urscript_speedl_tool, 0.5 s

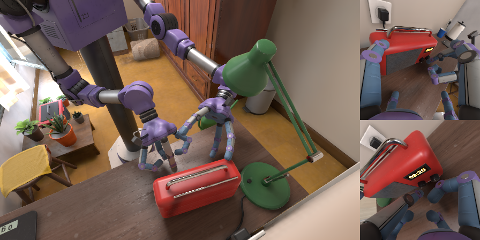R -42 562 281, 40 67 -63, -36 74 56, 14, tips 0 0 179, 34 0 132, 0 34 132, -34 0 132. L 54 522 348, -49 40 -78, -50 -85 -12, 195, tips 0 110 179, 111 -1 178, 0 -110 179, -110 0 179. Camera 650, -3 75 66, 100 3 0

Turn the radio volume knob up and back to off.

speedl(in_tool([0.017, -0.025, 0.044, 0.00, 0.02, 0.02]), a=5) # right
rq_move(236) # right
set_thumb([0.000, 0.000, 0.000]) # right
set_index([0.000, 0.000, 0.000]) # right
set_middle([0.000, 0.000, 0.000]) # right
set_ring([0.000, 0.000, 0.000]) # right
speedl(in_tool([0.000, 0.000, 0.000, 0.00, 0.00, 0.00]), a=5) # left
rq_move(0) # left
set_thumb([0.000, 0.000, 0.000]) # left
set_index([-0.003, 0.001, 0.001]) # left
set_middle([0.000, 0.000, 0.000]) # left
set_ring([0.000, 0.000, 0.000]) # left
